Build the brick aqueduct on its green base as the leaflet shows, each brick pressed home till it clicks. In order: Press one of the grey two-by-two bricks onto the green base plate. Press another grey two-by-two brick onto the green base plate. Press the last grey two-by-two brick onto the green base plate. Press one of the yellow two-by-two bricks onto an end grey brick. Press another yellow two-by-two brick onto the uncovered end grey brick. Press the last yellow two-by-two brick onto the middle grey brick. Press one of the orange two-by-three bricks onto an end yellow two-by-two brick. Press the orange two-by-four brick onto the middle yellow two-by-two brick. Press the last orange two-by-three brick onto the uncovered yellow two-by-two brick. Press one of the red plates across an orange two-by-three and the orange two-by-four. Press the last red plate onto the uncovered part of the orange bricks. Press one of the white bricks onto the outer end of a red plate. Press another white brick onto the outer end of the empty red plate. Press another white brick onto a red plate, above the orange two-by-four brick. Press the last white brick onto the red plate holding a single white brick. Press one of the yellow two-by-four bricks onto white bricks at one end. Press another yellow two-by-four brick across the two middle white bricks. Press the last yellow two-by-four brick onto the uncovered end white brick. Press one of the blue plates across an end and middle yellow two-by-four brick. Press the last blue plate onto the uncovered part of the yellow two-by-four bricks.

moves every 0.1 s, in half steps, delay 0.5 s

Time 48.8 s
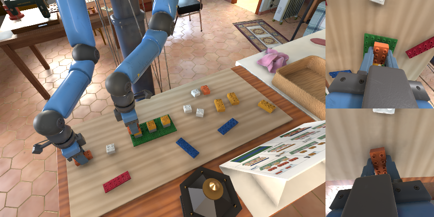C548 R409652328500600500553500415031e415588407 L458641352501600499464501593030e491572424

R500474500 L502502502
R500468500
R500474500
R500482500
hold
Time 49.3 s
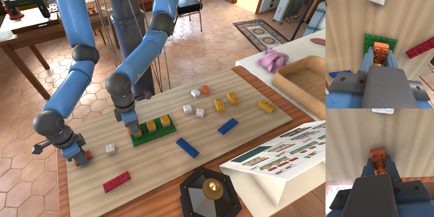C548 R409652327500600500553500415030e415588407 L458641352500600500464501593030e491573424

hold
hold
L500502502500500502518
R500498500
L500502500500500500500
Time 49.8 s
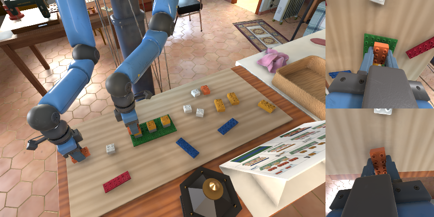C548 R409645327500600500553500415030e415588407 L458641352500600499464501593030e492573424

hold
R500500500 L500498500
hold
R504496502 L500494502
R510490505 L500486500
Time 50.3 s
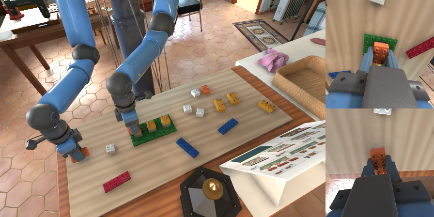C548 R409645327500600500553500415030e415588407 L459641352500600499464500593040e492573425

R529480514500502500500 L504476502
R556470526500506500500 L510464507500496500500
R581464538500508500500 L527462520500488500500
R604462550500508500500 L549464538500476500500
R616464557500508500500 L572476556500464500500
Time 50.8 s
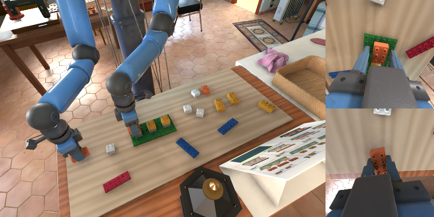C548 R409645327500600500553500415030e415588407 L458641352500600499464501593048e492573425

R620468557500510498500 L591490569500454500500
R620476557502510498500 L602504578502450500500
R620488557502510498500 L606512580502448500500
R614496553502510498500 L606516580502446500492
R605500548502510498500 L606520580502446498500
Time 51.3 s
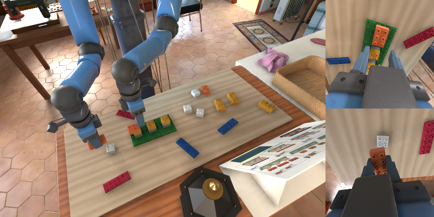C548 R430636337499600500548500412030e418590414 L466632358500600499452501588048e496578431

R587504541500508498500 L608524581500448498500
R566512531500506498500 L608526583500448500500
R543520519 L606526582500446500500
R523526510 L604526580500448498500
R510526505 L599526574502450498500
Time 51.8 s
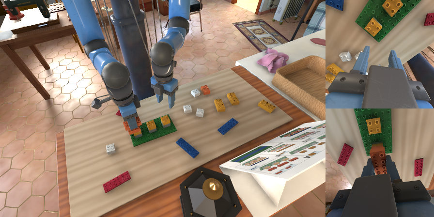C548 R462631352500600500540500408030e422590420 L494633379499600500416500555048e510588454

R502520500 L591526569502454498500
R498512498 L576524558500462498500
L559520543500472498500
L540514527500482498500
R500500500 L521510516500490498500
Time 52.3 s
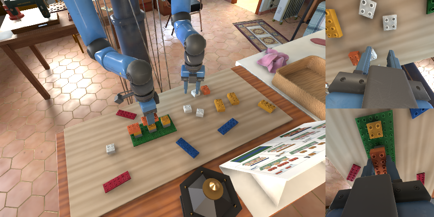C548 R475636359500600500536500407030e425590419 L524640401499600499400499508040e514591479

L508506507
hold
hold
hold
R500502500 L504502500500498500504
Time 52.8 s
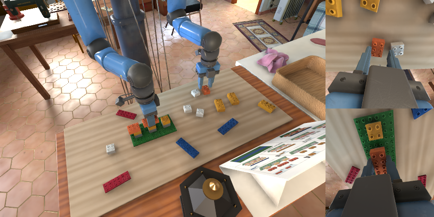C548 R475638359501600500536500407030e424590420 L540645414500600500402500480040e509590487

R500504500 L506504498
R500506500 L504508498
R500506500 L502514500
R500506500 L502522500
R500506500 L500524500
R500506500 L500520500
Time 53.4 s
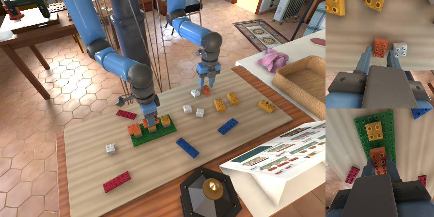C548 R475639359500600500536500407030e424590420 L541646414500600500402500479040e509590488

R500510500 L500514500500500500460
R498514500 L502508498500500500460
R498516500 L502502496500500500460
L498500496
L496500496
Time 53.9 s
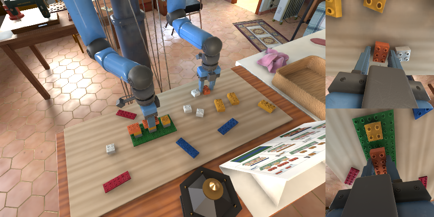C548 R475640359500600500536500407030e424590420 L541651414500600500402500479044e509590487

R500506500 L496500498500500500469
R500502500 L498498500
hold
L500498500
L500492502
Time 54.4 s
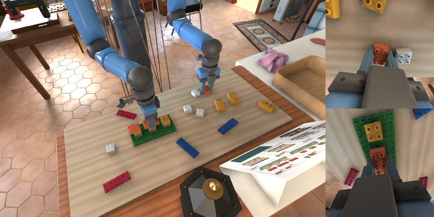C548 R475641359501600500536500407030e424590420 L541653414500600500402500479031e509590487

R498502502 L500484502
L500476500
L500470500
L500474498
L500482500
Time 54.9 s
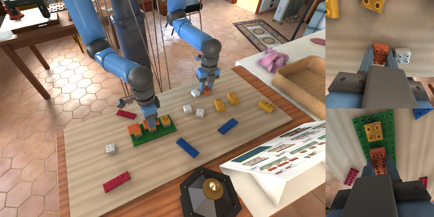C548 R475641358501600500536500407030e424590420 L541652414500600500402500479031e509590487

L500490500
hold
hold
hold
R500502500500500500518 L494498496500504500500
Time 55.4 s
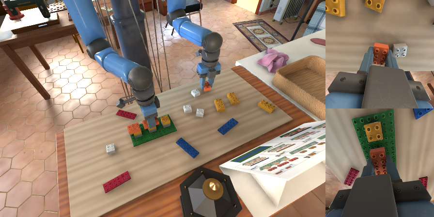C548 R475641359501600500536500407030e424590420 L541646414500600499402500479031e509590487

L487494487500512500500
L468488467500526500500
L450484450500542500500
L431482432500556502500
R500498500 L418482419500566502500
R500486500 L412482413500572502500
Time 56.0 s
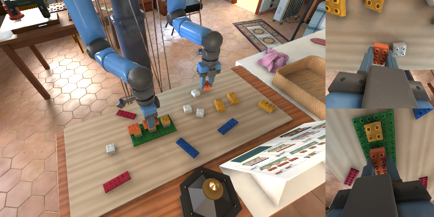C548 R475641359501600500536500407030e424590420 L540645413500600500402500480031e509590487

R498474500 L411480411500574502500
R496466494 L411482411500574502500
R489464483 L412486413500572502500
R477474456500498500500 L420492420500566502500
R463488431500494500500 L429498430498558502500
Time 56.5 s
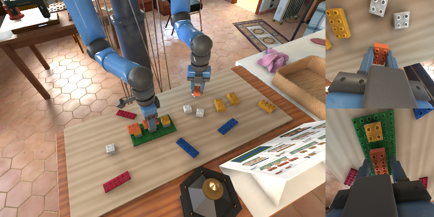C548 R475641359501600500536500407048e424590420 L525641398500600500403500523031e514591477

R449498406500492502500 L444504446498546500500
R439502387500492502500 L461508461500534500500
R435512381500490500500 L478508476500520502500
R435524383498490500500 L489508489500508502500
R440532391498492502500 L496504496498502500500
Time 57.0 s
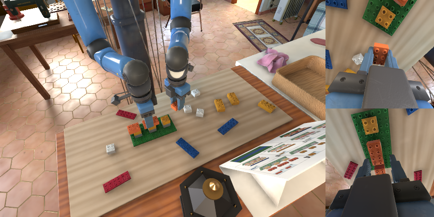C548 R472633354501600500537500407048e425590417 L501637375499600501439499579031e512588453

R447538404498492502500
R458540425498494500500 L502500502500500500500
R470538446498496500500
R484530469
R493520485498498502500
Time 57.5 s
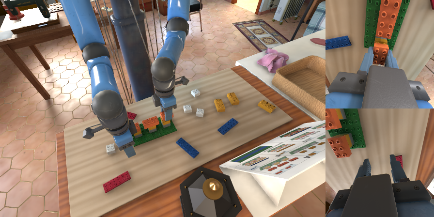C548 R456636324501600501545500411048e428585398 L492639365499600500463499593031e508585443

hold
hold
R502500500
hold
R500500500
